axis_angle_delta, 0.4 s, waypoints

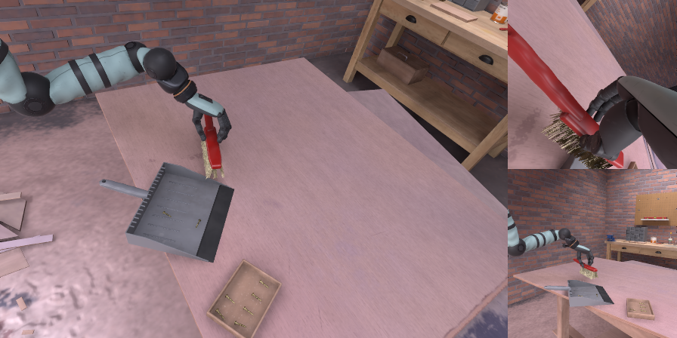R 536 -130 942, -3 -31 -95, 94 -32 7, 30, tips 14 24 124, 22 68 125, 5 69 125, -12 65 122, -32 64 109. Base. Camera 222 -725 1536, 44 53 -72, 85 -51 15

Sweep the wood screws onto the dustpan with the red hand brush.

position: 5.7 6.9 -2.6; rotation: 0.02 -0.06 1.00 4.2; gripper: 1.5; thumb: 0.4 3.9 -1.6; index: -0.2 -2.2 -0.7; middle: 0.0 -1.4 -0.6; ring: 0.1 -0.7 -0.2; little: 0.0 0.0 0.0
base: 0.0 0.0 0.0
